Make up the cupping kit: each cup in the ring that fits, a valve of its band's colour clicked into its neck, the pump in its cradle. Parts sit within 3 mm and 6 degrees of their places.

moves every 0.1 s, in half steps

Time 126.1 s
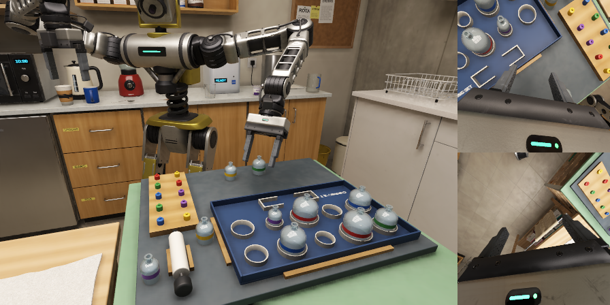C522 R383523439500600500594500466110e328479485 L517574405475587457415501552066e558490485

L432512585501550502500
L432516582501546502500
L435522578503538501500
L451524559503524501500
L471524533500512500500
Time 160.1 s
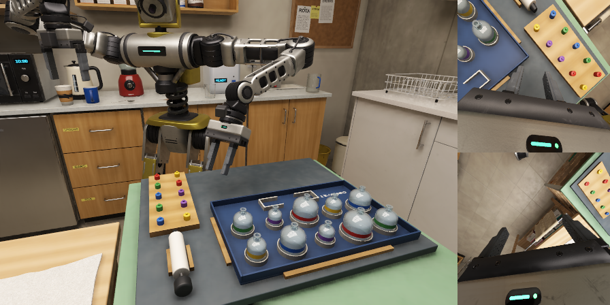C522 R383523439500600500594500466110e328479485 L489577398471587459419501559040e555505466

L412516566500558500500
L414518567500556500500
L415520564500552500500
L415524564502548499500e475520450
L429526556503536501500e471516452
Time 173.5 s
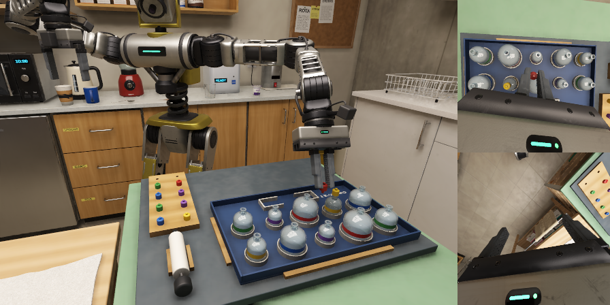C522 R383523439500600500594500466110e328479485 L552571366504587450400500490014e554505464

L593504457500496500500
L580510462
L556516474e480508463
L530514487
L510504494
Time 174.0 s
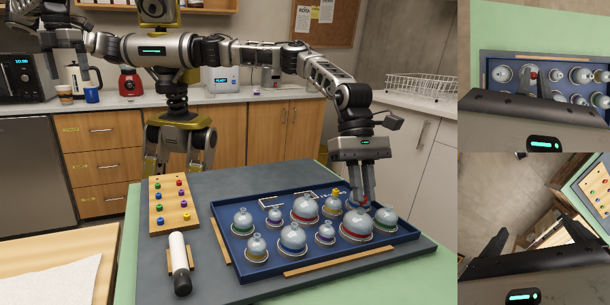C522 R383523439500600500594500466110e328479485 L567573359505587450401500489014e549508455

L502502499
hold
hold
L500506500
L500510500
L501514502
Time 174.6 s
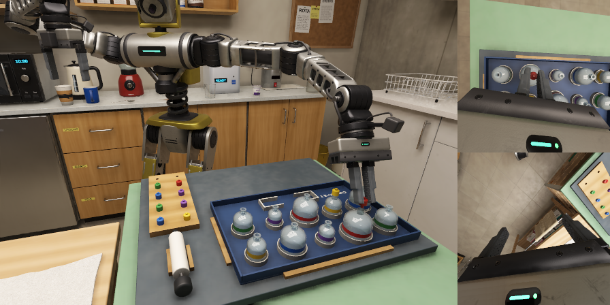C522 R383523439500600500594500466110e328479485 L567574359505587450401500489014e548509454

L501516502
L499518503
L500524504
L501528506
L501526506
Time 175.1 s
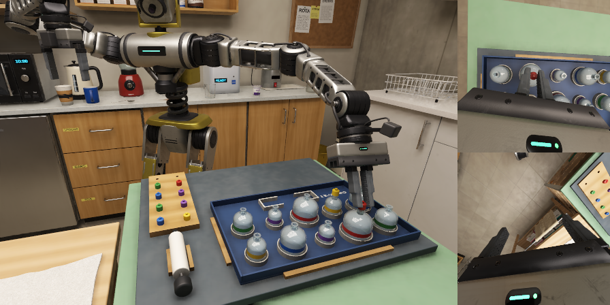C522 R383523439500600500594500466110e328479485 L567577359505586449401500489014e548509454

L500506500
L501492497
L501494497
L500500500
hold
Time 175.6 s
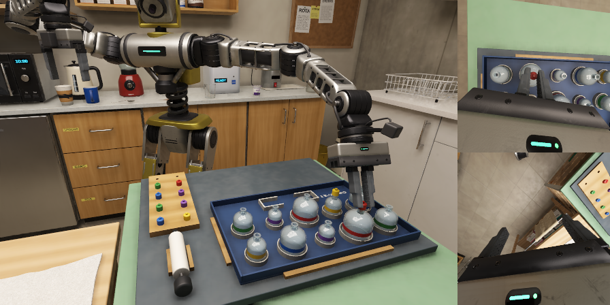C522 R383523439500600500594500466110e328479485 L567577359505587450401500489014e548509453

L500502500
hold
hold
L500500500500500500516
hold
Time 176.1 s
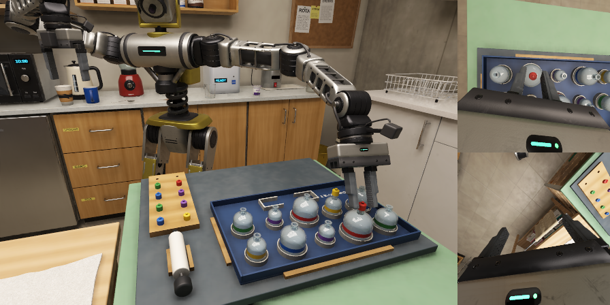C522 R383523439500600500594500466110e328479485 L567577359505587450401500489030e548509453

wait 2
L498498501
L492484502
L479470508
L446476518500504500500
L417490528500506500500
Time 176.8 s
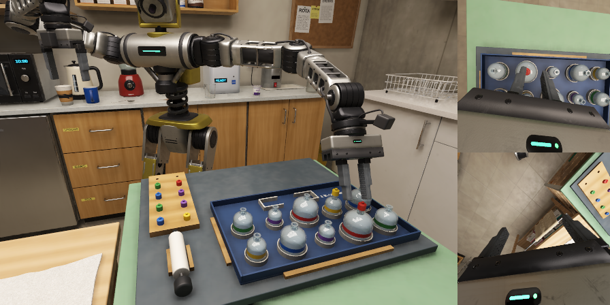C522 R383523439500600500594500466110e328479485 L561573361505587450400500490030e551507458

L404500534500508500500
L400504536500510500500
L400508536500510500500
L400508536501510502500
L402510535501510502500
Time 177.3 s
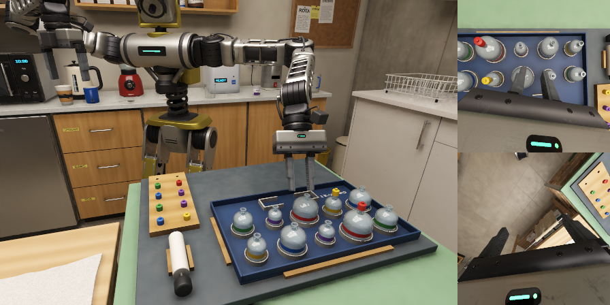C522 R383523439500600500594500466110e328479485 L535574371501587450400500499030e554505464

L401510533500512500500
L399512534500512500500
L400512536501512502500
L402510535501512502500
L402512535500512500500
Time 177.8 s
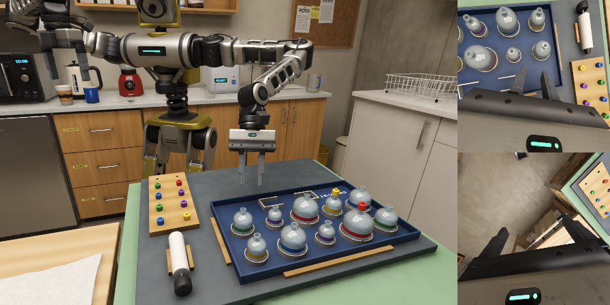C522 R383523439500600500594500466110e328479485 L511576379496587450400500508030e553507462

L400512536500512500500
L402514535501512502500e478510459
L402516535501510502500e472508454
L403514532500510500500
L404520534500510500500
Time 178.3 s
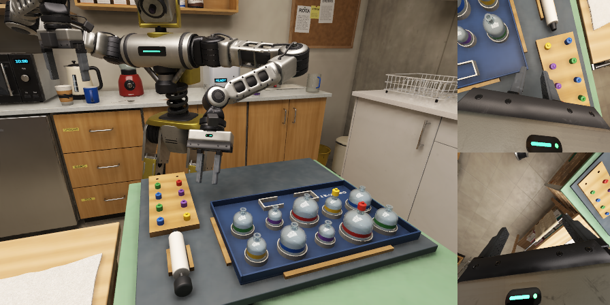C522 R383523439500600500594500466110e328479485 L481580390490587451402500520030e546510451

L408524534500508500500
L431524525
L458522516500502500500
L482516508
L495506503
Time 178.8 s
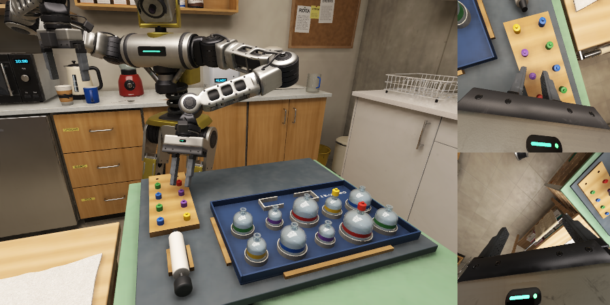C522 R383523439500600500594500466110e328479485 L465586396489586451403500523030e538516442

hold
hold
L500516500
L500530500
L499528503
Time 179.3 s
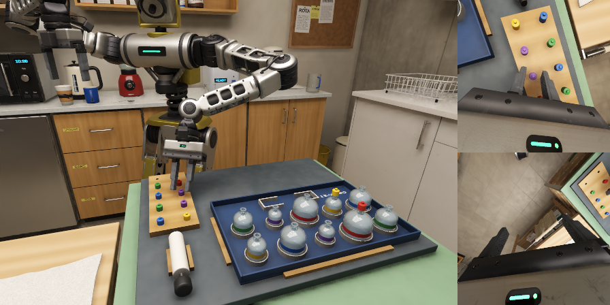C522 R383523439500600500594500466110e328479485 L465590396488587451403500524030e537517441

L500516500
L500508500
hold
hold
L500500500500500500470
hold
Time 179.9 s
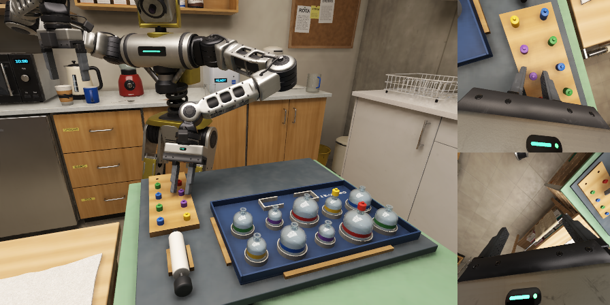C522 R383523439500600500594500466110e328479485 L465592396488587451403500523025e536518441

hold
hold
L500496500
L500480500
L505462497
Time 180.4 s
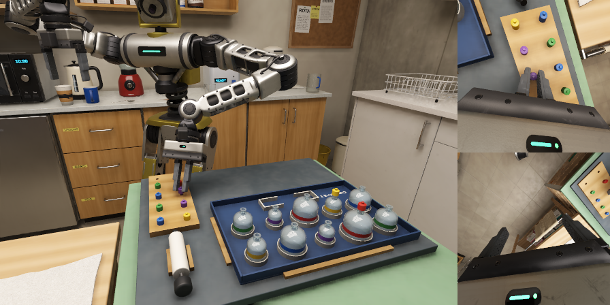C522 R383523439500600500594500466110e328479485 L465589396488586451403500524014e537517441

L530454487
L556456474
L575470462
L582482458
L585488459
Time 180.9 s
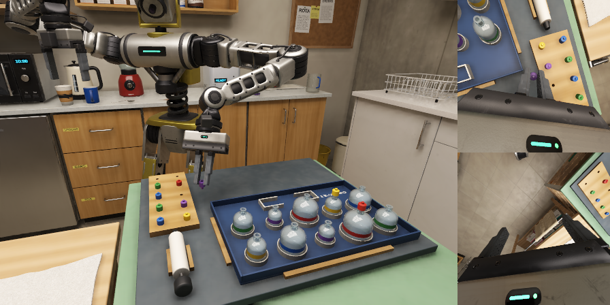C522 R383523439500600500594500466110e328479485 L483580388488587451403500524014e546511450

L586488456
L587490455
L587492458
L587492458
L587494458
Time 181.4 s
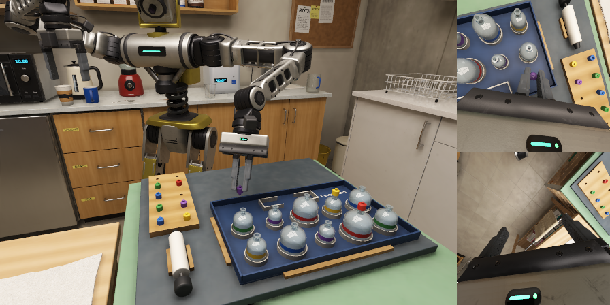C522 R383523439500600500594500466110e328479485 L504578377488586451403500523014e551508459

L587496458
L583496460
L565498468
L543502479
L520504490
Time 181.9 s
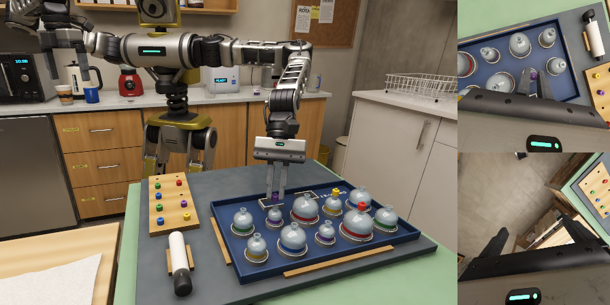C522 R383523439500600500594500466110e328479485 L523577367488586451403500523014e551507459

L505502497
hold
hold
L500504500
L499510498
L500514500
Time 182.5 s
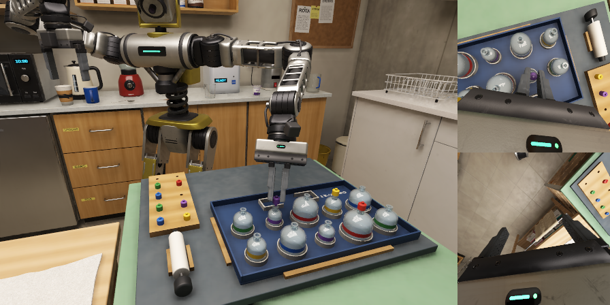C522 R383523439500600500594500466110e328479485 L523579367488586451403500523014e551508459

L501516502
L502520503
L502524503
L502528503
L502528503
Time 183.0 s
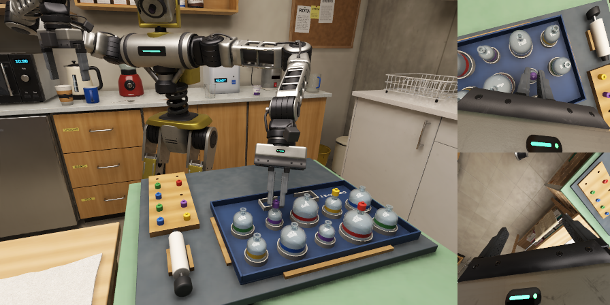C522 R383523439500600500594500466110e328479485 L523581367488586450403500523014e551508458

L501508502
L500494500
L499496498
L499500498
hold
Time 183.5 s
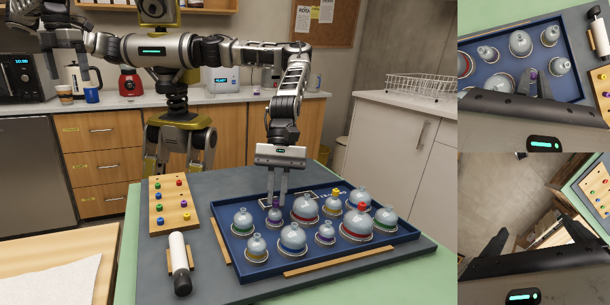C522 R383523439500600500594500466110e328479485 L523581367488586451403500523014e551508458

L500502500
hold
hold
L500500500500500500516
hold
hold
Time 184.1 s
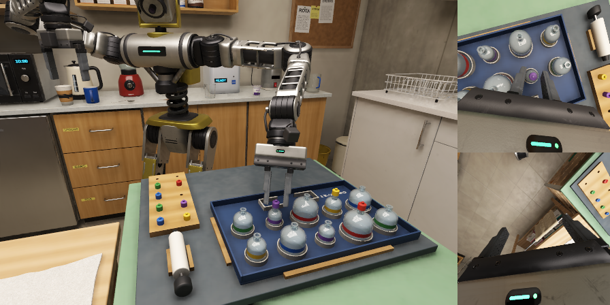C522 R383523439500600500594500466110e328479485 L523581367488586451403500523030e551508458

hold
L498490501
L497470502
L475464508
L440474517
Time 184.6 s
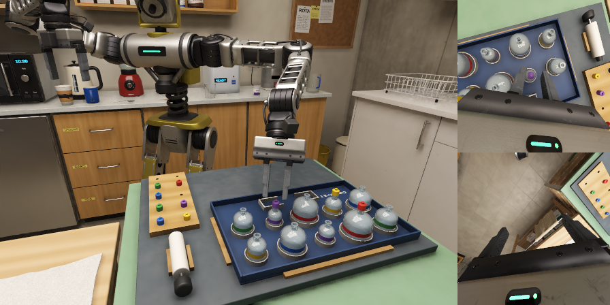C522 R383523439500600500594500466110e328479485 L521576368488586451403500523030e551507459

L416490522
L408504525
L407514527
L409520526
L409524526
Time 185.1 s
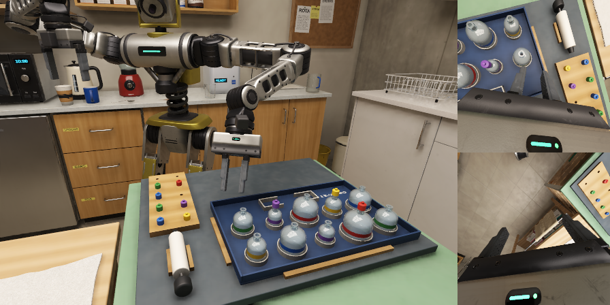C522 R383523439500600500594500466110e328479485 L497578375489586451403500523030e548510454

L409524526
L409526526e465518456
L410526525
L423524523
L445522517
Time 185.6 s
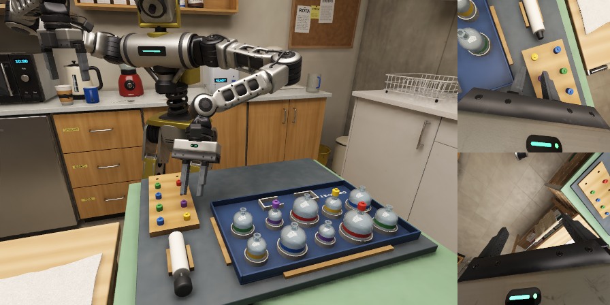C522 R383523439500600500594500466110e328479485 L473584382489586451403500523030e539516443

L470514508
L490506503
L498502501
hold
L500500500
L498508501
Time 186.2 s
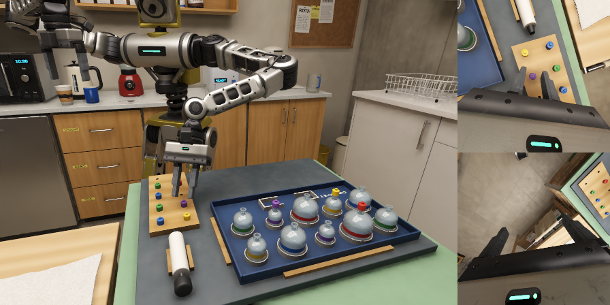C522 R383523439500600500594500466110e328479485 L469586383488586451403500523030e537517441

L498524501
L499530503
L501522502
L500512500
hold
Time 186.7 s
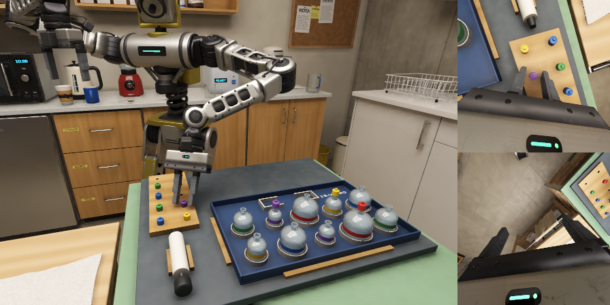C522 R383523439500600500594500466110e328479485 L469592383488587451403500523030e536519441

hold
hold
L500500500500500500469
hold
hold
hold
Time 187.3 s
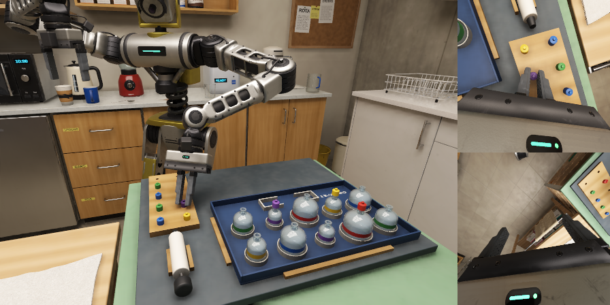C522 R383523439500600500594500466110e328479485 L469592383488587451403500523014e536520441

L500486500
L500464500
L517446493
L550440482500498500500
L579446472501494502500
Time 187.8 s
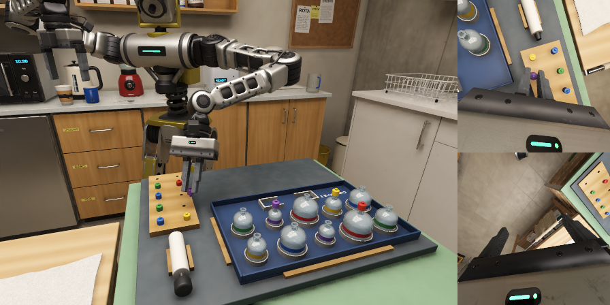C522 R383523439500600500594500466110e328479485 L474582381489586451403500523014e540515444

L595460464501494502500
L602472460500494500500
L604478459499494498500
L605482461499492498500
L606486463500492500500
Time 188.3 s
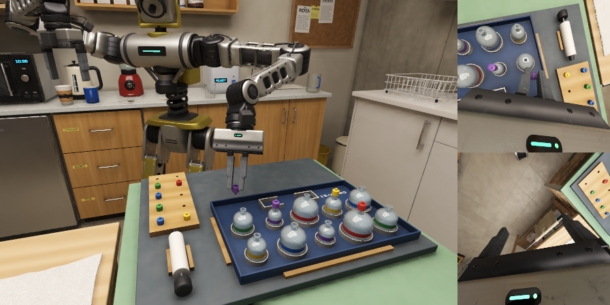C522 R383523439500600500594500466110e328479485 L504573370492587451401500516014e548509454

L605488461500492500500
L605488461500492500500
L605492461500492500500
L605496461499494498500
L603504462499494498500
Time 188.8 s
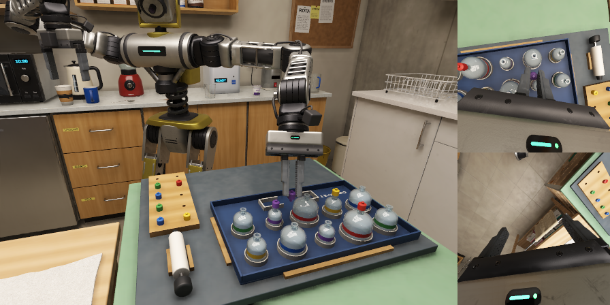C522 R383523439500600500594500466110e328479485 L533571359495587450400500509014e550509456

L603514462500494500500e486504476
L584524469500496500500
L553530480499498498500
L524530493
L508514498
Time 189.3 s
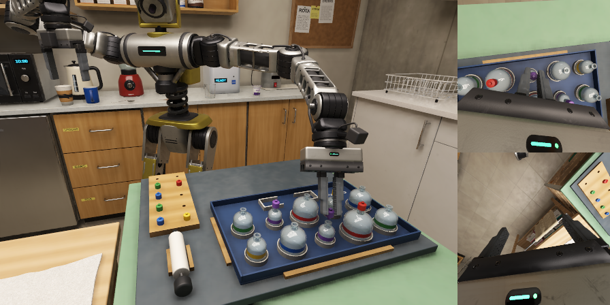C522 R383523439500600500594500466110e328479485 L548577353496587450400500507014e546511450

hold
hold
L500504500
L499508498
L497512499
L498516501
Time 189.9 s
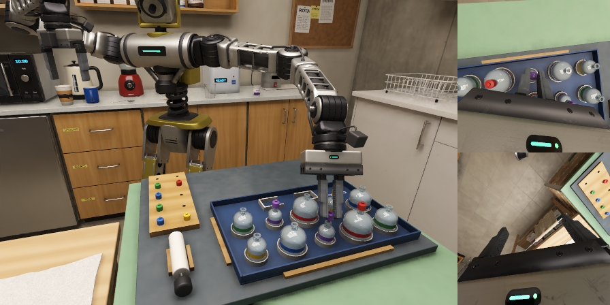C522 R383523439500600500594500466110e328479485 L548579353497587450400500507014e545512450

L500520504
L502524503
L502528503
L500526504
L501506502
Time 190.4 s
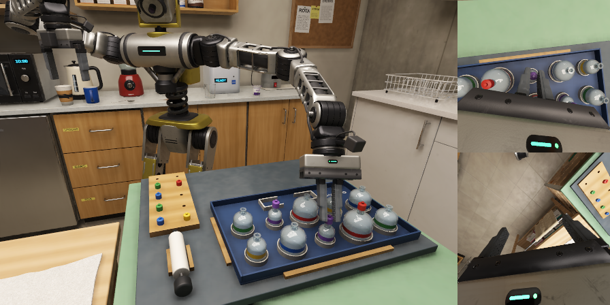C522 R383523439500600500594500466110e328479485 L548581353496586449400500507014e545513450

L500494500
hold
L499500498
hold
hold
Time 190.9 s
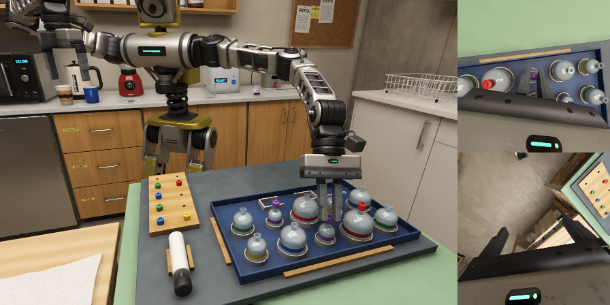C522 R383523439500600500594500466110e328479485 L548581353497587450400500507014e545513449

hold
hold
L500500500500500500516
hold
hold
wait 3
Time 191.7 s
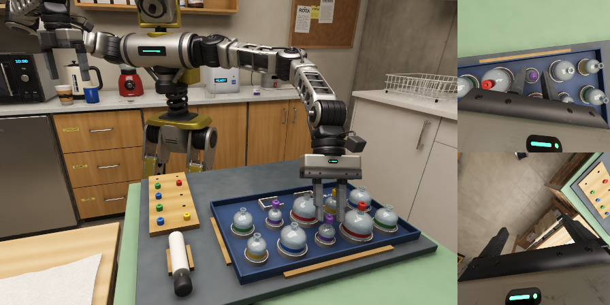C522 R383523439500600500594500466110e328479485 L548581353497587450400500507030e545513449

L494490501
L486474504
L461468509
L423476515
L398488521
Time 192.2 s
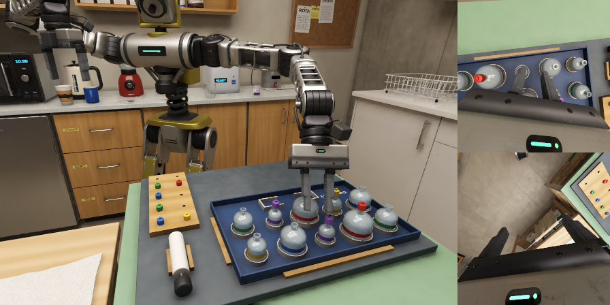C522 R383523439500600500594500466110e328479485 L539576355497587450400500507030e547510452

L392496522
L390498523
L390500523
L390502523
L390506523e478506471
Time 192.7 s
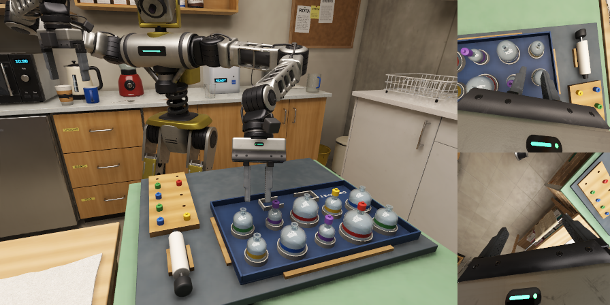C522 R383523439500600500594500466110e328479485 L509575362497587450400500507030e546510450

L392508522e472506465
L392512522e469508463
L393520524
L397530522
L417538517
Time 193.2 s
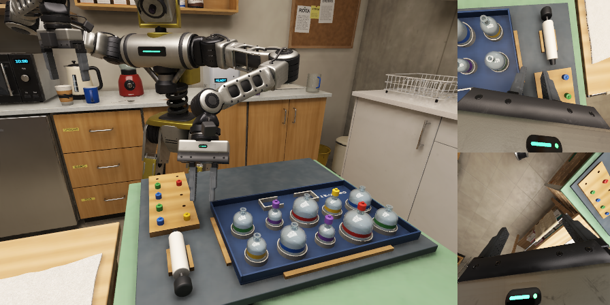C522 R383523439500600500594500466110e328479485 L480580368497587450400500507030e536514440

L451542511
L480532505
hold
L498502501
hold
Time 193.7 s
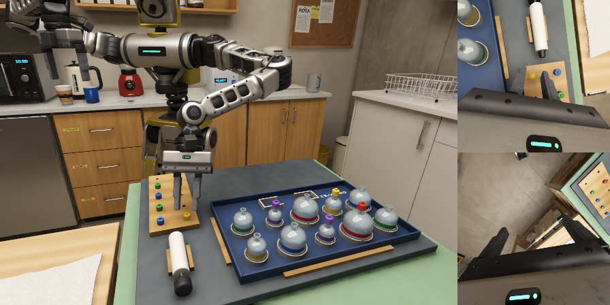C522 R383523439500600500594500466110e328479485 L473586370497587450400500507030e532518437

hold
L500516500
L498530501
L498528501
L500516500
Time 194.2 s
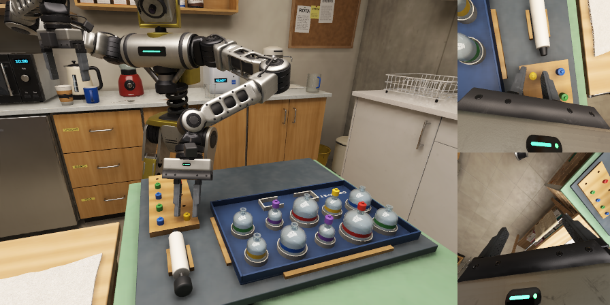C522 R383523439500600500594500466110e328479485 L473591370497587450400500507030e531519436

L500508500
hold
hold
L498500501500500500469
hold
hold
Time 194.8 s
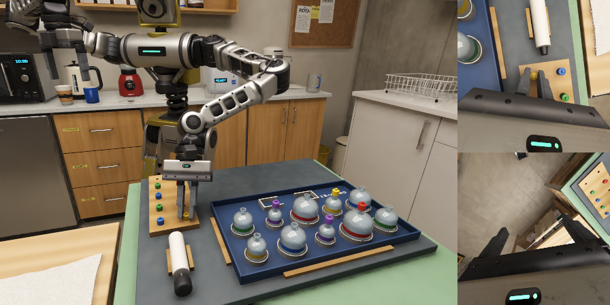C522 R383523439500600500594500466110e328479485 L473592370497587450400500507014e530520436

hold
L500496500
L500478500
L505458497
L530450480
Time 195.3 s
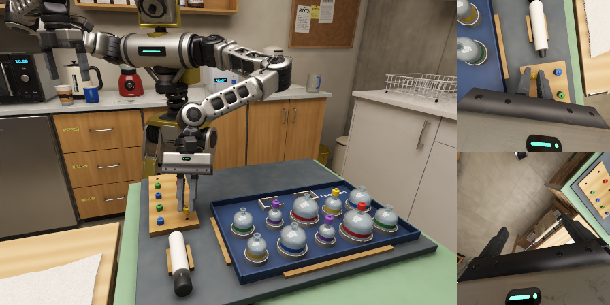C522 R383523439500600500594500466110e328479485 L474586369496587450400500507014e531518437

L555454460
L572466448
L579476441
L584482441e507488503
L582486442e503488501
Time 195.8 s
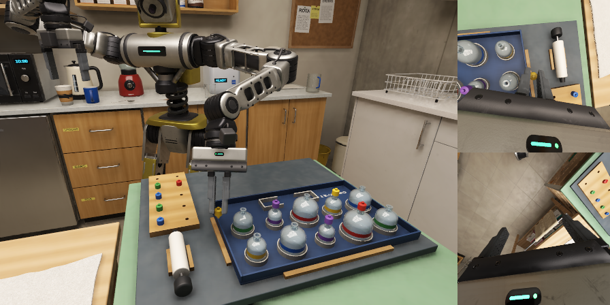C522 R383523439500600500594500466110e328479485 L494578354496587450400500507014e536514440

L582488442
L580492443
L561496454
L539500472
L521502488
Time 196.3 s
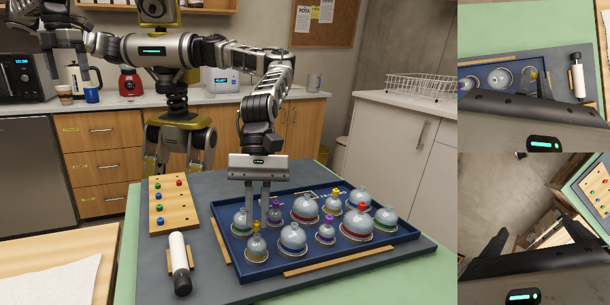C522 R383523439500600500594500466110e328479485 L510577343496587450400500507014e533514437

hold
hold
hold
L500504500
L499508498
L499514498
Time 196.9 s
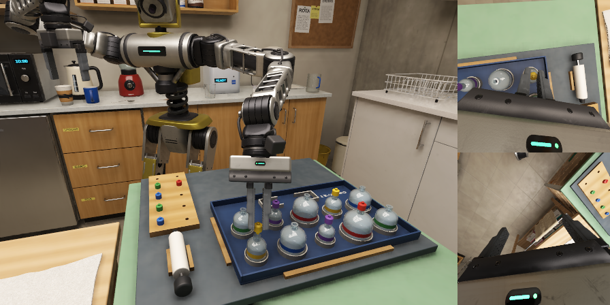C522 R383523439500600500594500466110e328479485 L511578342497587450400500507014e533514437

L500516500
L502520503
L503524505
L505528504
L505528504
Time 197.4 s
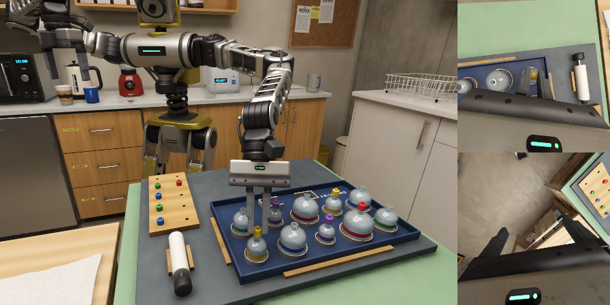C522 R383523439500600500594500466110e328479485 L511580342496586449400500507014e533515437

L501508502
L501494502
L500496500
L499500498
hold
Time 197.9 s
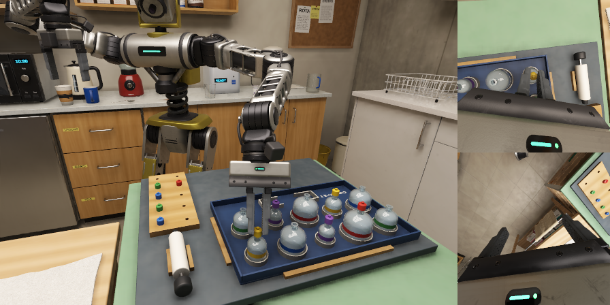C522 R383523439500600500594500466110e328479485 L511580342497587450400500507014e532515437

hold
hold
L500500500
L500500500500500500516
hold
hold
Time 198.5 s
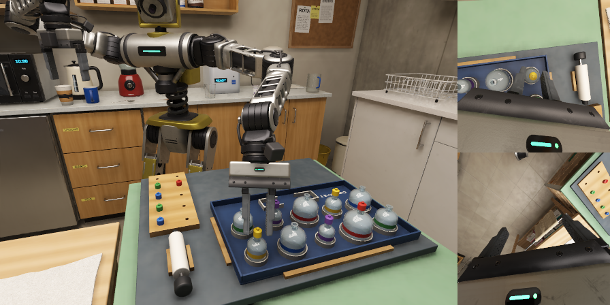C522 R383523439500600500594500466110e328479485 L511580342497587450400500507030e532515437

hold
L500498500
L495484503
L483470507
L454476520
L426490532
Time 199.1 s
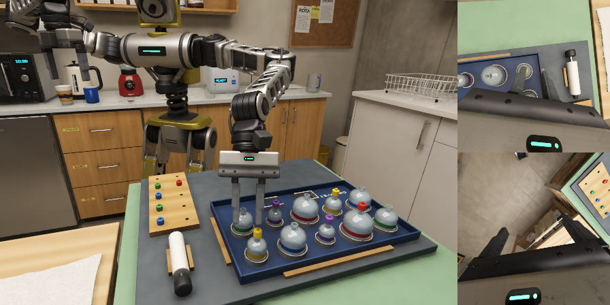C522 R383523439500600500594500466110e328479485 L504576345497587450400500507030e534514438

L413502538
L411508539
L411512539e482502485
L411514539e478502483
L411514539e475506482
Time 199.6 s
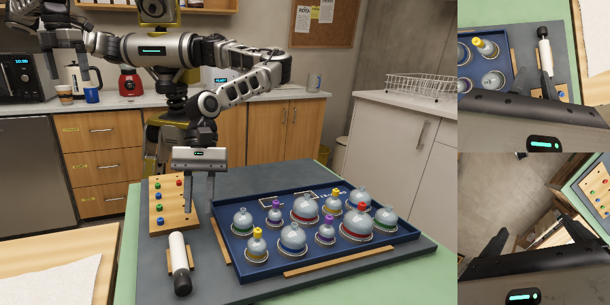C522 R383523439500600500594500466110e328479485 L482578355497587450400500507030e530514435

L413518538e469512479
L415522537
L419528536
L441528526
L465526516
